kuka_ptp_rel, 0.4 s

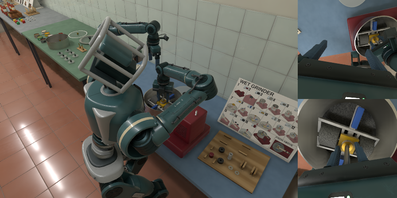R joints 112 -2 -102 98 110 -75 50, 331 94 196, 0 0 -100, 71 -70 0, 40. L joints 142 56 -114 113 124 -99 43, 360 249 353, -1 0 -100, -18 -98 0, 110. Torso joints 327. Base. Camera -136 -656 952, 34 68 -65, 88 -47 -4

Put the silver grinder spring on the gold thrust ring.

R: PTP_REL {A1 3.14, A2 0.69, A3 4.56, A4 -1.97, A5 3.97, A6 -5.18, A7 -0.97}
L: PTP_REL {A1 0.02, A2 0.02, A3 0.01, A4 0.05, A5 0.00, A6 0.00, A7 0.03}
